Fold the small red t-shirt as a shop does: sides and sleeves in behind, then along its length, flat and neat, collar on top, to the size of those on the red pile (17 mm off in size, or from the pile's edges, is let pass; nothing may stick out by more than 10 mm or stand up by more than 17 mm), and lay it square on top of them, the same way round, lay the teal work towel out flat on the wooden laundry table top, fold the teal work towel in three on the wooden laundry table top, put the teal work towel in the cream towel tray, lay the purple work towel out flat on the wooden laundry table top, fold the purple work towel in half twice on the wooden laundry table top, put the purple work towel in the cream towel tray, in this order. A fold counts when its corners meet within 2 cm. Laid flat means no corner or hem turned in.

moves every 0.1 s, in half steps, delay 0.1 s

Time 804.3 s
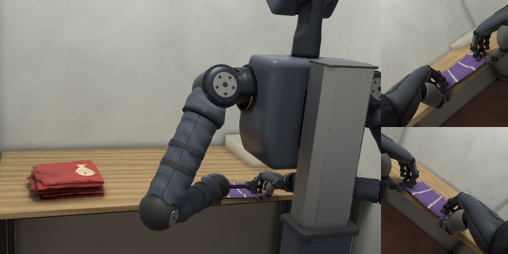C514 R569652623464584541457446573012t516537622i521563624m504565624r488562622l472563609e672615556 L534652612506584555507554416017t516466623i521436624m504431625r488436622l472434609e493615495

R502504492520502512500 L504506493522498504500i500501500m500503500
R500504492514502508500t500501500i500498500r500499500 L504506493516500502500t500499500r500501500l500501500
R499504496509500505500t500503499i500497499m500498500r500499500l500499500 L502504494510500501500t500498499r500502500l500502500e529496485
R500502500t500504499i500496499 L501504498t500497499i500503500m500503499r500502500
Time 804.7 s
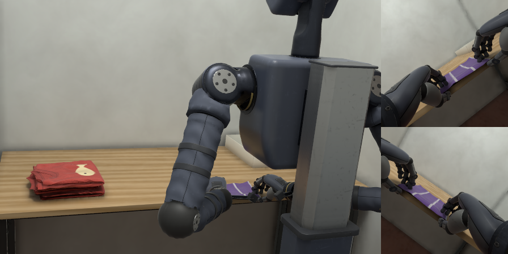C514 R569652622459576551462435566013t516535623i521563625m504564624r488561622l472563609e669614547 L535653611504575566507565425017t516466623i521435625m504433625r488437622l472435609e503615489

Rr500499500 Lt499504502i500501501m500504500r500499500l500499500
Rt500501500i500498500 Lt500501501i500500501m500502500r500501500l501500500
Rt500501500i500497500l500499500 Lt500493498i500504499m501504499l500501500
Rr500499500 Lt500502501i500501500m501504500r500499500l500499500
